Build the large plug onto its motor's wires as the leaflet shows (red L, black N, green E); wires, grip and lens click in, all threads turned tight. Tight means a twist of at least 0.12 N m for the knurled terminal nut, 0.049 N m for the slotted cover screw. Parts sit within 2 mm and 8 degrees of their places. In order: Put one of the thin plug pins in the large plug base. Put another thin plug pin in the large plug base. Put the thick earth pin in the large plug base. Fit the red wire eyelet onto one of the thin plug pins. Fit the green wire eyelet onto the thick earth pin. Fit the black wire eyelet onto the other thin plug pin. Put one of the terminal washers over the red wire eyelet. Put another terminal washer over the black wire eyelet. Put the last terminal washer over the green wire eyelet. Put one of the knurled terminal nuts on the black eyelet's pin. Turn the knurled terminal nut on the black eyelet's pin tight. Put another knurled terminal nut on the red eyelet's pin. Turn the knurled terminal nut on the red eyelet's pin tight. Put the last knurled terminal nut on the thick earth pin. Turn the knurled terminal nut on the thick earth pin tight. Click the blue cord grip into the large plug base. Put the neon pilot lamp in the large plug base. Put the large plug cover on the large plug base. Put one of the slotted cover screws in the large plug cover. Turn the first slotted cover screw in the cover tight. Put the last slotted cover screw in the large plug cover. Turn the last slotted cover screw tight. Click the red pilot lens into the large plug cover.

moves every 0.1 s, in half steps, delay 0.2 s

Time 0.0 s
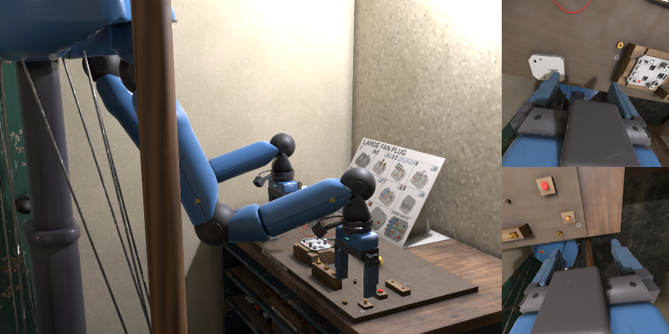C513 R557640540500600500543500410094e481604547 L523640652500600500543500410094e445599649

hold
R500486515503500490500 L491486514504500493500
R497464537508500475500 L480464538507500483500
R492440560512500468500 L466440563512500474500
R486422579518500470500 L456422581517500465500
R485412588520500469500 L451414590518500462500
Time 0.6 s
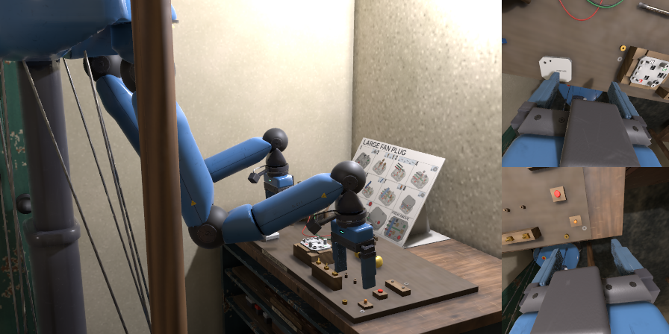C513 R557633547515599505543498410094e474607549 L520633659512599505543500410094e438603650

R487410590519500464500 L451412592521500460500
R489410591521498460500 L453410592521500460500
R491408591521498460500 L453410590521500460500
R489408589521500460500 L453410590520498462500
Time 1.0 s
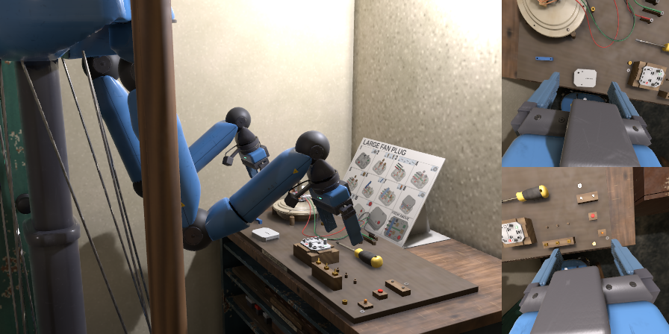C513 R554613567541589519543499410094e466609552 L509613679541589519543499410094e422608653

R487408588521500460500 L451408590520498462500
R488420578519500466500 L457418579519500466500
R492436560515498473500 L466436563515500471500
R495460536509498484500 L479460540510500482500
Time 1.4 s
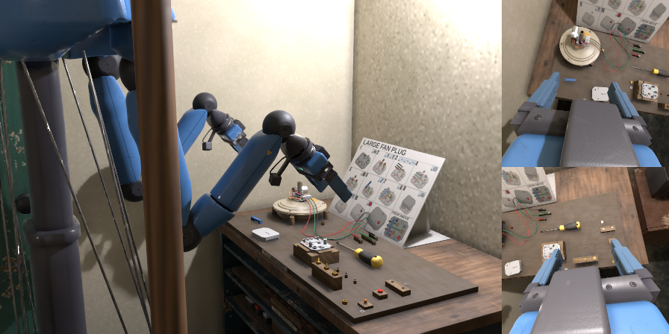C513 R551594586564571530543500410094e460610554 L499594698564571530543500410094e413610654

R500484515504500493500 L493482515
L501496503
hold
hold
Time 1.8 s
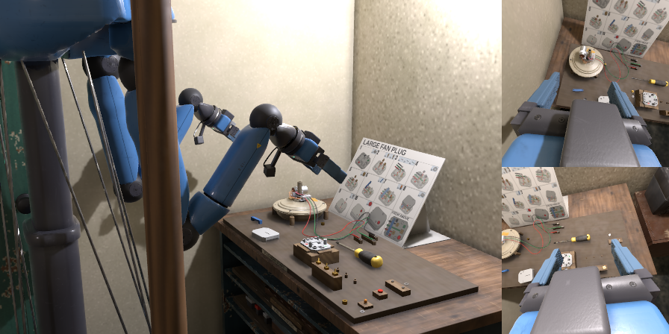C513 R551588591569564533543500410094e459610554 L496589703569565533543500410094e411610655

R498500499 B502501500
B508504499
B517508498
B524511497
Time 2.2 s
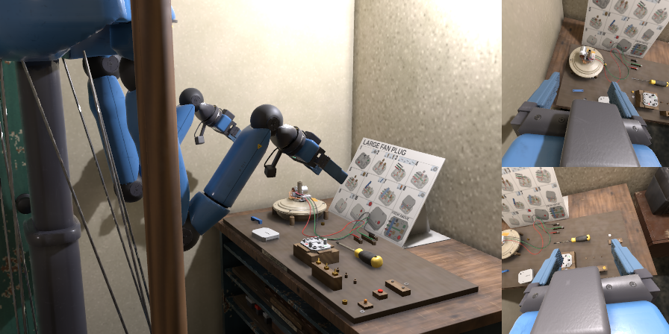C513 R551588591569564533543500410094e460610555 L497588704569564533543500410094e412610656

B529512496
L508504507500500500500 B532514496
B532515496
B530514496
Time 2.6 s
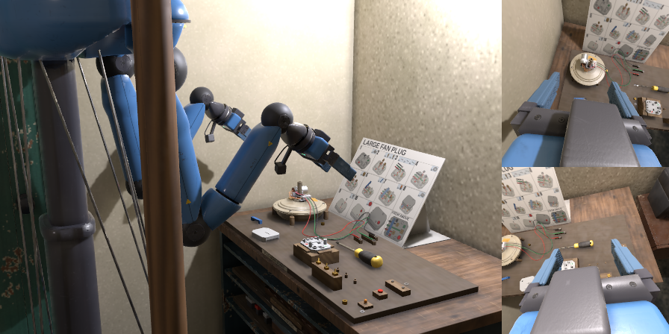C513 R560589600569564532542500409094e468610565 L508589714569564532542500409094e421610666

L493498496 B526511496
B521509497
B513506498
hold
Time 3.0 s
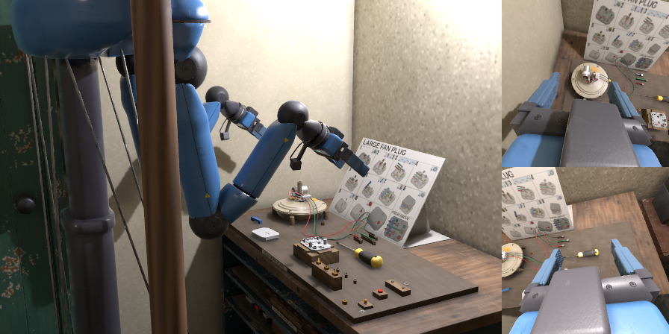C513 R568589608570564531541500409094e475610573 L516589722570564531541500409094e429610674

hold
hold
hold
hold
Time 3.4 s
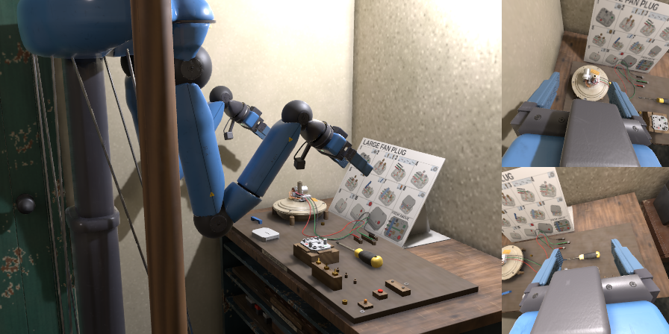C513 R569589609570564531541500409094e477610575 L518589723570564531541500409094e431610676

hold
R503500503 L503500503
R500490500e500490500 L500490500e500490500
R499472497e500474500 L499472497e498474499
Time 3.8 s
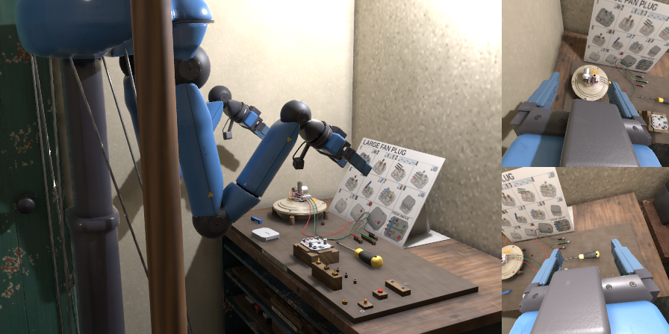C513 R570589609570564531541500409094e477610575 L518589723570564531541500409094e431610676

R497458497e500460500 L497458497e500462500
R498456499e500458500 L498456499e502458501
R500462500e498460499 L500462500e498460499
R501474503e496470499 L502474501e497470497
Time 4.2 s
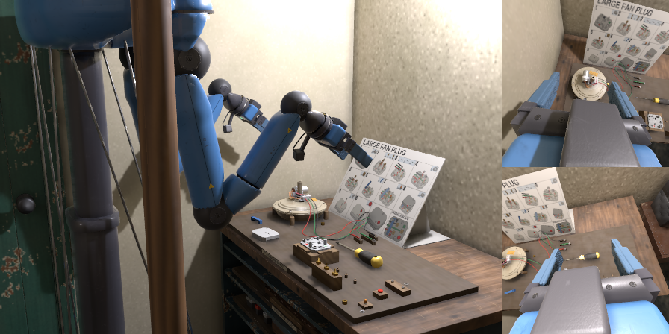C513 R569581609570564532541500409094e477603575 L518581723570564531541500409094e432603676

hold
R500498500
L498498499
hold
